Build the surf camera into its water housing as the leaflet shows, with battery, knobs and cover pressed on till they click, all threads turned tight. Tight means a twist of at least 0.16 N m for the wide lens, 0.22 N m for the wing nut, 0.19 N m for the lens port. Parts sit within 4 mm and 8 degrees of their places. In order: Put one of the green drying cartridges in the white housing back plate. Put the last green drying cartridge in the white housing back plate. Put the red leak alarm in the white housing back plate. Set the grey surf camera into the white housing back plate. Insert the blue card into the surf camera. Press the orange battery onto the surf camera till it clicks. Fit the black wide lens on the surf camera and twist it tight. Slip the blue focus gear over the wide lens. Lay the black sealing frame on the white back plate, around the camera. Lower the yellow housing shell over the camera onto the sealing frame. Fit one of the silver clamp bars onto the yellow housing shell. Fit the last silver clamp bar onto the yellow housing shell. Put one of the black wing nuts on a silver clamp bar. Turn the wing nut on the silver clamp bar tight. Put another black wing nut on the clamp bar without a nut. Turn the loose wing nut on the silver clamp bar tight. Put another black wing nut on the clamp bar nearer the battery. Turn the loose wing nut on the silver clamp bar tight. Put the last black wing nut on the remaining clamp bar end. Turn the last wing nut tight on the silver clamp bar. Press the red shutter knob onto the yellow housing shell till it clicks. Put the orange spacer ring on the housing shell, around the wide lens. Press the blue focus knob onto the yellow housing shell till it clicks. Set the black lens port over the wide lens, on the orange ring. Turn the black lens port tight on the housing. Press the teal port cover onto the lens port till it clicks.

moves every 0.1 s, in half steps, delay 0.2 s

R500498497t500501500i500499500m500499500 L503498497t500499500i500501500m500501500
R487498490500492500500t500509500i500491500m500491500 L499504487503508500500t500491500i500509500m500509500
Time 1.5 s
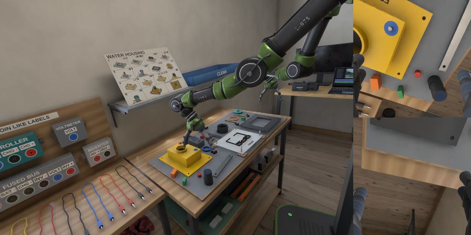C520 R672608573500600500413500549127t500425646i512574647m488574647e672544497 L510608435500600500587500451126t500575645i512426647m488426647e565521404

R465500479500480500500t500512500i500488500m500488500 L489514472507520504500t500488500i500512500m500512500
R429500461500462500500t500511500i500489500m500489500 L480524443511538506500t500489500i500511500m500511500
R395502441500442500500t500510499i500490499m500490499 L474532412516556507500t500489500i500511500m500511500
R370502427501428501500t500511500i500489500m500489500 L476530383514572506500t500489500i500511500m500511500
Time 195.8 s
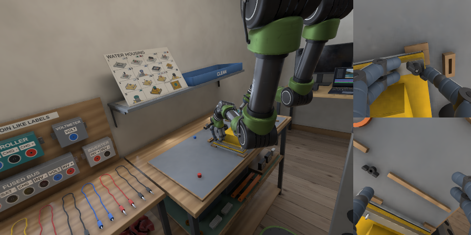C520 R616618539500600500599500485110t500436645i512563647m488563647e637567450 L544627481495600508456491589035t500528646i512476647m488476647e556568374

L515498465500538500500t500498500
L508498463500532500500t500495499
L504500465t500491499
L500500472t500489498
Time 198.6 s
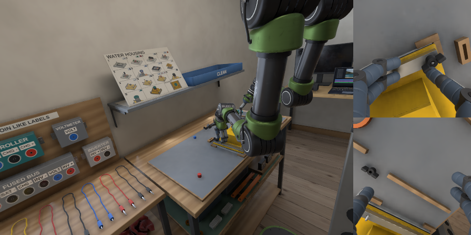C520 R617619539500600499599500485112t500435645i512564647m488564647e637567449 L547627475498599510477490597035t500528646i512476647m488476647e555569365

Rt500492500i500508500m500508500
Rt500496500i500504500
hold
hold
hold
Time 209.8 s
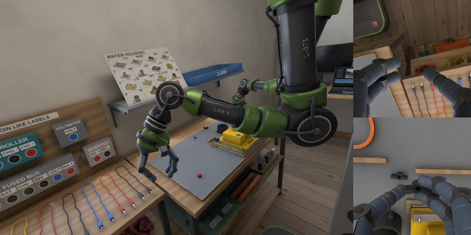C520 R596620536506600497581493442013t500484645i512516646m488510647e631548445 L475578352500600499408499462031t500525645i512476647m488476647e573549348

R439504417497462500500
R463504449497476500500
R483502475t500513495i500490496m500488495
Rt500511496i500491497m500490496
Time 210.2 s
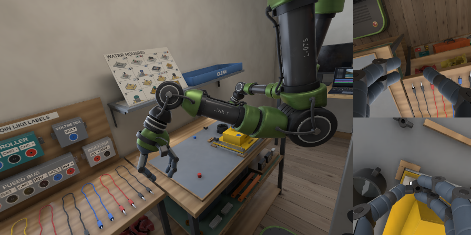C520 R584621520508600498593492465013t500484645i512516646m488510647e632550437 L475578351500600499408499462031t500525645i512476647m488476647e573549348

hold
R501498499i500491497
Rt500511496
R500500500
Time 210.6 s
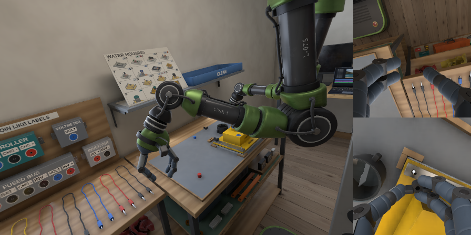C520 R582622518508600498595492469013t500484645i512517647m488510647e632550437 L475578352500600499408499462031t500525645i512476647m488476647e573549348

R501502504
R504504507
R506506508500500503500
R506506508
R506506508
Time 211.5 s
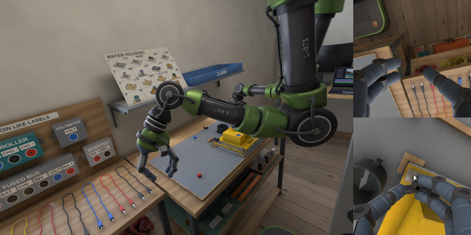C520 R583623520507600497595493469013t500484645i512517647m488510647e631549439 L475578352500600499408499462031t500525645i512476647m488476647e573549348

R503510500
R501510499
R501510499
R501510499
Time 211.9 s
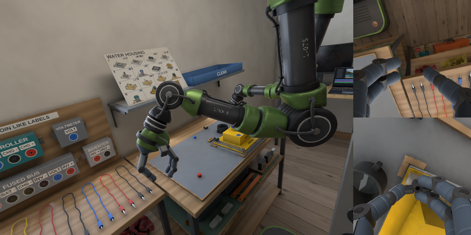C520 R583625521507600497595493469013t500484645i512517647m488510647e631549440 L475578352500600499408499462031t500525645i512476647m488476647e573549348

R501510499t500512496
R500506500t500511496
R500504500
hold
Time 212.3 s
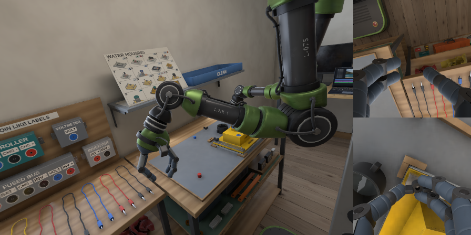C520 R583627521507600497595493469013t500484645i512516647m488510647e631549440 L475578352500600499408499462031t500525645i512476647m488476647e573549348

hold
Rt500513495i500489496m500488495
Rt500515494i500488496m500487494
Rm500486494
hold
Rt500509496i500492497m500493496
Rt500499499i500501499m500504498
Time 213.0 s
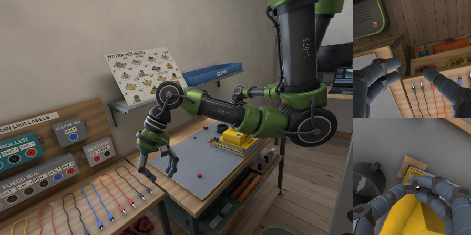C520 R583627521507600497595493469013t500484645i512516647m488511647e631549441 L475578352500600499408499462031t500525645i512476647m488476647e573549348

Rt500492501i500507500m500512499
Rt500491501i500507500m500513500
Rt500492501i500507500m500513500
Rt500496500i500504500m500510500
Rt500499500i500501500m500502500
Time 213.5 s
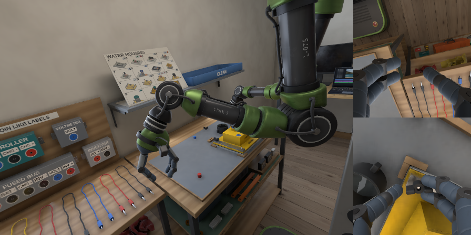C520 R583627521507600497595493469031t500476645i512523646m488523646e630549441 L475578352500600499408499462031t500525645i512476647m488476647e573549348

Rm500499500
Ri500499500m500497500
R501494499
R501484499
R504474496500500503500
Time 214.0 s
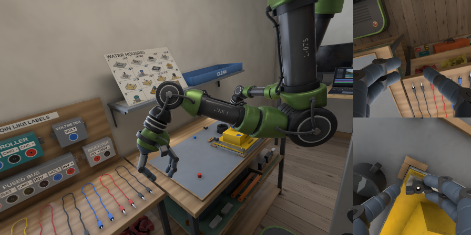C520 R583627521507600497595493469033t500475645i512524646m488524646e631549441 L475578352500600499408499462031t500525645i512476647m488476647e573549348

R518470482504500510500
R532472467509500520500
R540486457510500524500
R538500459510500524500
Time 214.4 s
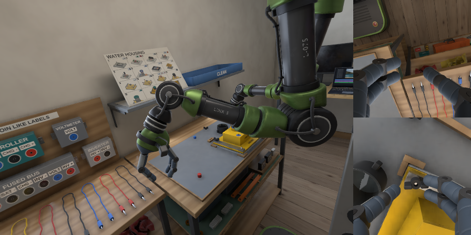C520 R585623519502600499595497469033t500475645i512524646m488524646e633550436 L475578352500600499408499462031t500525645i512476647m488476647e573549348

R525516472
R511524486
R494520503
R483512514501500501500
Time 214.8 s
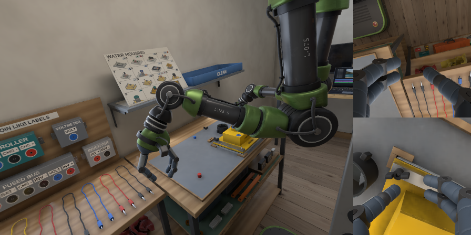C520 R589624514492600503595509469033t500475645i512524646m488524646e637551427 L475578351500600499408499462031t500525645i512476647m488476647e573549348

R482504527
R489500534
R501498535
R513498535
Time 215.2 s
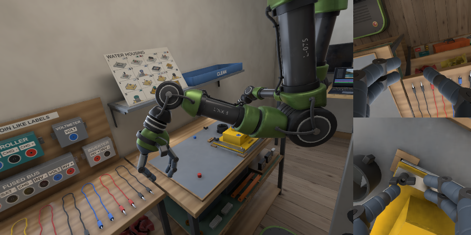C520 R587626517491600503595509469032t500475645i512524646m488524646e636551431 L475578352500600499408499462031t500525645i512476647m488476647e573549348

R524498530
R534498523
R540500508
R542500494
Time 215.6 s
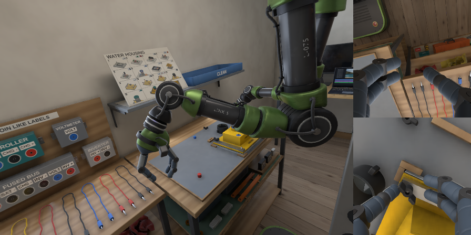C520 R589626522491600503595509469034t500474646i512524646m488524646e635550435 L475578352500600499408499462031t500525645i512476647m488476647e573549348

R535500479t500502500
R528500469t500503500
R515498462
R503500458t500505499
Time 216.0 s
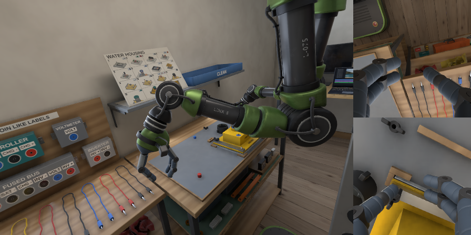C520 R595626521491600504595510469036t500472646i512524646m488524646e636551432 L475578352500600499408499462031t500525645i512476647m488476647e573549348

R487500459t500505499
R476500465t500504499
R466500477
R460500489
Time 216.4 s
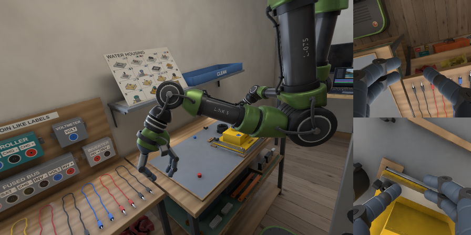C520 R595626516491600504594509468029t500478645i512524646m488524646e637551427 L475578352500600499407499462031t500525645i512476647m488476647e573549348

R460500503t500497500
R465500516t500496501
R475500528t500494501
R483500537t500493502
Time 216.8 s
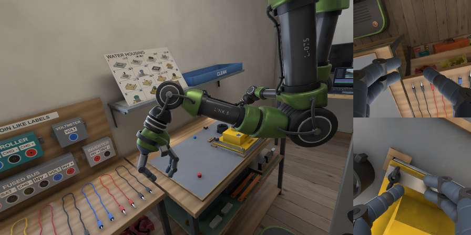C520 R589626515491600503595509469027t500480644i512524646m488524646e637551428 L475578351500600499408499462031t500525645i512476647m488476647e573549348

R499500541t500493502
R511498540
R527498530t500496501
R534498520
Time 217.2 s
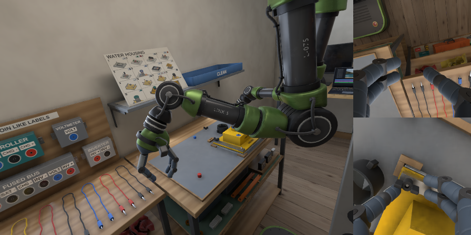C520 R587626520491600503595509469034t500473646i512524646m488524646e635550434 L475578351500600499408499462031t500525645i512476647m488476647e573549348

R540498503
R540498491t500502499
R534500477t500504499
R525500469t500506498
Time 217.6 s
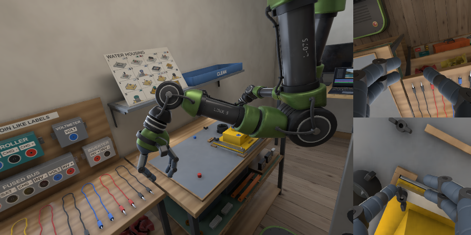C520 R593626523491600503595509469038t500469647i512524646m488524646e635550434 L475578352500600499408499462031t500525645i512476647m488476647e573549348

R513498462
R500500458t500507498
R484500459t500506499
R473500465t500505499
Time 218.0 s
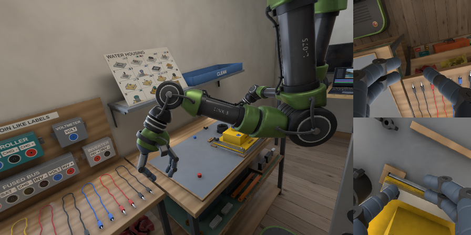C520 R596626518491600504594509469034t500473645i512524646m488524646e637551429 L475578352500600499408499462031t500525645i512476647m488476647e573549348

R465500479t500502500
R462500490t500499501
R470500499
Rt500495502
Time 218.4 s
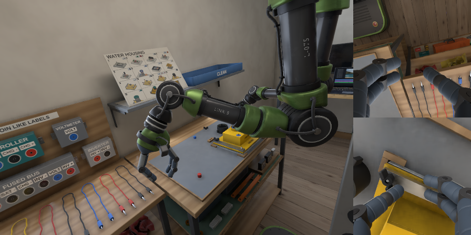C520 R591626514491600504594509469027t500481644i512524646m488524646e637551427 L475578352500600499408499462031t500525645i512476647m488476647e573549348

Rt500494502
Rt500493502
hold
Rt500494501
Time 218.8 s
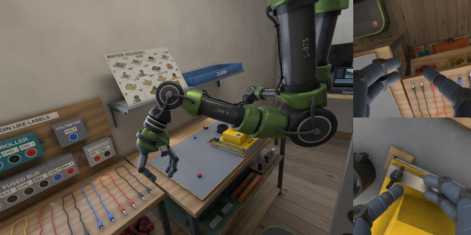C520 R589626514491600503595509469029t500478645i512524646m488524646e637551427 L475578352500600499408499462031t500525645i512476647m488476647e573549348

Rt500494501
hold
hold
R490498510
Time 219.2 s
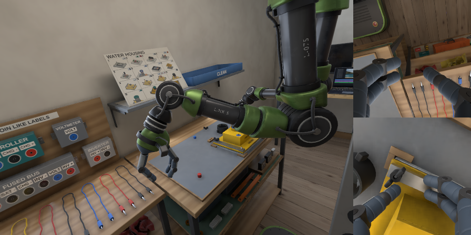C520 R589626514491600503595509469033t500474646i512524646m488524646e637551427 L475578352500600499408499462031t500525645i512476647m488476647e573549348

R484498518
R485498530
R492500537t500498500
R504500538
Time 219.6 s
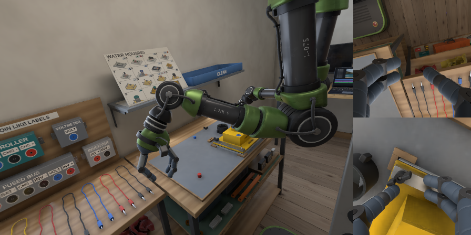C520 R587626516491600503595509469034t500473646i512524646m488524646e636551430 L475578351500600499408499462031t500525645i512476647m488476647e573549348

R516498535t500499500
R528498525
R537498514t500502499
R541500498t500503499
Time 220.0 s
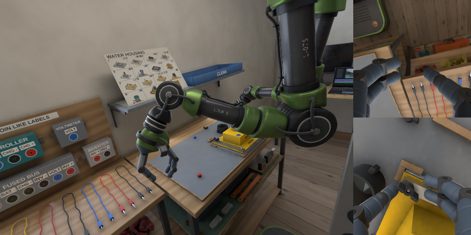C520 R588626522491600503595509469037t500471646i512524646m488524646e635550435 L475578352500600499408499462031t500525645i512476647m488476647e573549348

R540500489t500504499
R532500476t500505499
R523500466
R511500460t500506499
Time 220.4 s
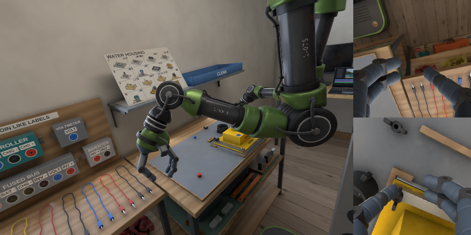C520 R594626522491600503595509469036t500471646i512524646m488524646e636550433 L475578352500600499408499462031t500525645i512476647m488476647e573549348

R497500458t500506499
R483500460t500505499
R472500466
R463500480
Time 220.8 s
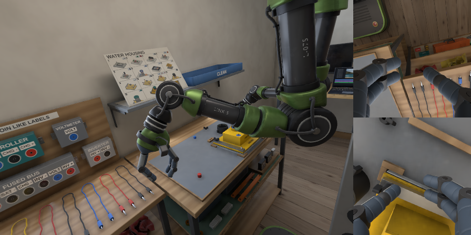C520 R595626516491600504594509468030t500477645i512524646m488524646e637551428 L475578352500600499407499462031t500525645i512476647m488476647e573549348

R459502493t500499501
R462502510t500497501
R469500523t500495502
R479500533t500493502
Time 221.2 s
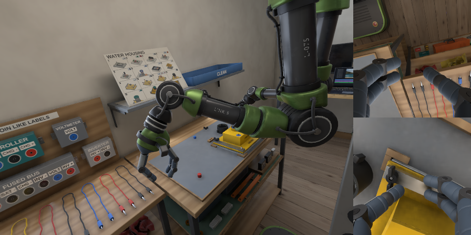C520 R590627514491600503595509469027t500481644i512524646m488524646e637551428 L475578351500600499408499462031t500525645i512476647m488476647e573549348

R490498538t500493502
R506498540t500493501
R518498535
R530498527
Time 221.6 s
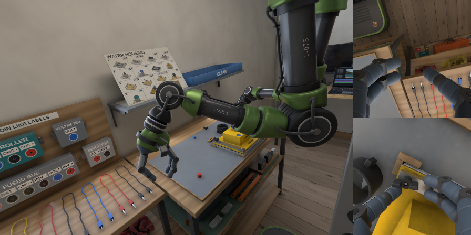C520 R587627519491600503595509469033t500475646i512524646m488524646e635550433 L475578351500600499408499462031t500525645i512476647m488476647e573549348

R537498514
R540498500t500501500
R538498487t500503500
R531500474
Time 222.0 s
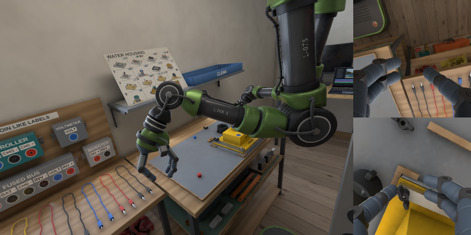C520 R592627523491600503595509469037t500470646i512524646m488524646e635550435 L475578352500600499408499462031t500525645i512476647m488476647e573549348

R523500466t500505499
R508500460t500507498
R497500458t500508498
R480502458
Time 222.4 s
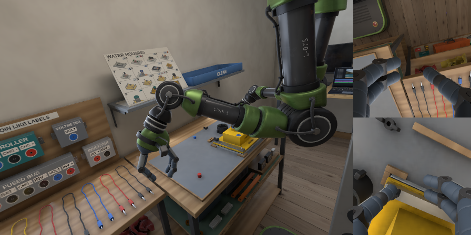C520 R596626520491600504594510468036t500472646i512524646m488524646e637551430 L475578352500600499408499462031t500525645i512476647m488476647e573549348

R470500468t500504499
R462500482t500501500
R459500496499500499500t500498501
R462502510500512500500
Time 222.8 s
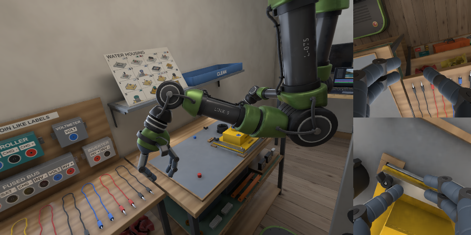C520 R592627514491600504594509469027t500480644i512524646m488524646e637551427 L475578352500600499408499462031t500525645i512476647m488476647e573549348

R469500520500524500500t500495502
R479500527500534500500t500493502
R490498530500540500500t500493502
R501498530501542501500t500493501
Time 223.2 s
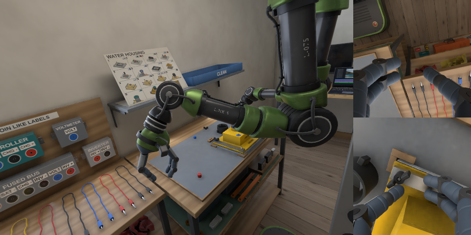C520 R587627516492600504591509460029t500479645i512524646m488524646e636551429 L475578351500600499408499462031t500525645i512476647m488476647e573549348

R514498525501542501500t500494501
R524498516501542501500
R530498504501542501500
R531498491500544500500t500501500
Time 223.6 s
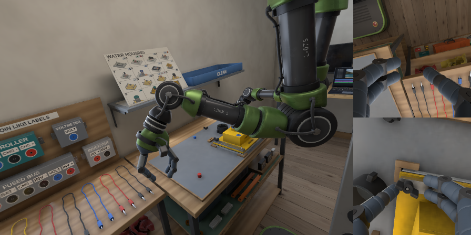C520 R588627520493600505580509440036t500471646i512524646m488524646e636551429 L475578351500600499408499462031t500525645i512476647m488476647e573549348

R530500482500542500500
R527500476501530499500t500506499
R521500476t500509498
R514500480t500510498
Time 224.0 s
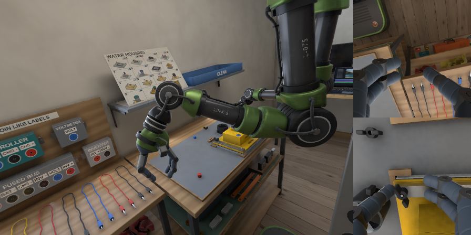C520 R592627518494600507565509424041t500467647i512524646m488524646e638551424 L475578351500600499408499462031t500525645i512476647m488476647e573549348

Rt500513497
R508500489t500516497
Rt500518496
Rt500519496
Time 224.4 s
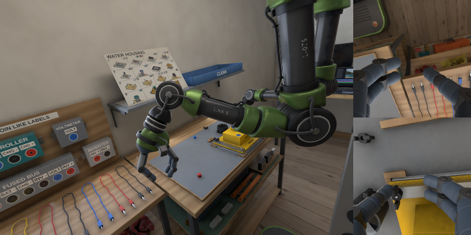C520 R593627517494600508563510423042t500465647i512524646m488524646e639551422 L475578352500600499408499462031t500525645i512476647m488476647e573549348

Rt500520495
Rt500521495
Rt500522494
Rt500522494
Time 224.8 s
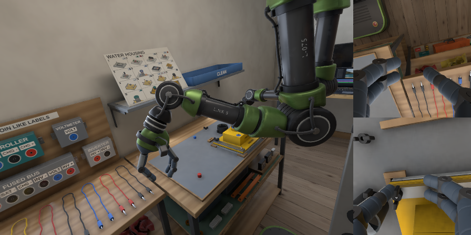C520 R593627517494600508563510423039t500468647i512524646m488524646e639551422 L475578352500600499408499462031t500525645i512476647m488476647e573549348

R507500484t500522493
R507500476t500522493
R507500473t500523493
Rt500523493
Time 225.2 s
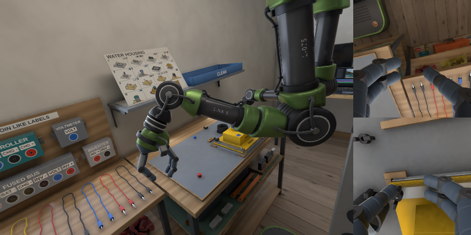C520 R593627517494600508562510423037t500471646i512524646m488524646e639551421 L475578352500600499408499462031t500525645i512476647m488476647e573549348

R506500477497500500500t500524492
Rt500525492
hold
Rt500526491
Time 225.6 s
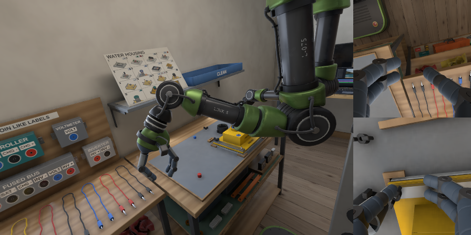C520 R593627517494600508562510422037t500471646i512524646m488524646e639551421 L475578352500600499408499462031t500525645i512476647m488476647e573549348

Rt500527491
hold
R507500482497496500500t500527490
R506500486t500527490
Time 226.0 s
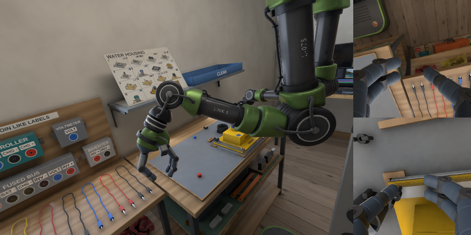C520 R593627517494600508562510422035t500472646i512524646m488524646e639551421 L475578352500600499408499462031t500525645i512476647m488476647e573549348

R506496489496496499500t500528489
R504490490
R504478490
R506468497
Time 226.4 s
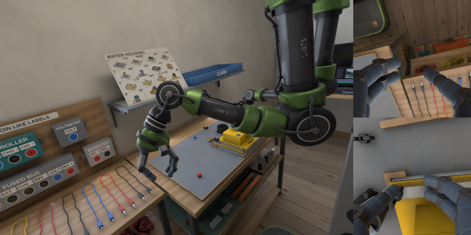C520 R592627518495600507563509423033t500475646i512524646m488524646e639551422 L475578352500600499408499462031t500525645i512476647m488476647e573549348

R507472530494500497500
R509488568492502494500
R504510615489504492500t500497501
R503530636487504490500t500481508
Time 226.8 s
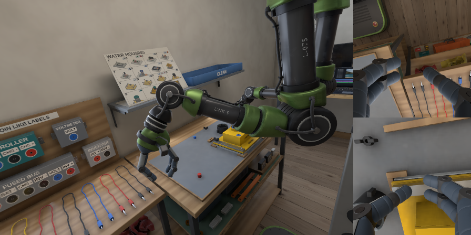C520 R594623521496600505563506422010t500498637i512524646m488524646e637551426 L476578351500600499408499462031t500525645i512476647m488476647e573549348

R503536627487504490500t500479508
R504530600490502493500t500485505
R504516558
hold
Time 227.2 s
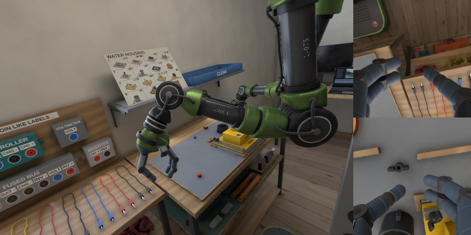C520 R594628541501600497561497421029t500478645i512524646m488524646e630547450 L475578352500600499408499462031t500525645i512476647m488476647e573549348

hold
hold
hold
R499500501
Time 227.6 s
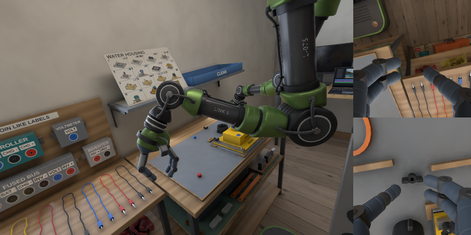C520 R594629544502600497561496421032t500475645i512524646m488524646e629545454 L476578351500600499408499462031t500525645i512476647m488476647e573549348

hold
R500500500t500494500i500505500m500505500
R500502500t500493500i500507500m500507500
R500506500
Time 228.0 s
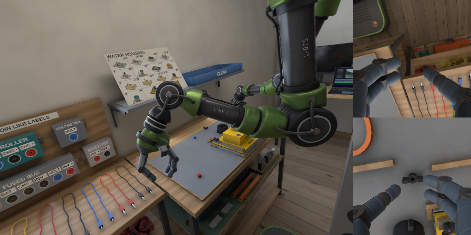C520 R594629545502600497561496421034t500474646i512525646m488525646e628545454 L475578352500600499408499462031t500525645i512476647m488476647e573549348

R497518506
R497528508501502499500
R497538508
R500538506
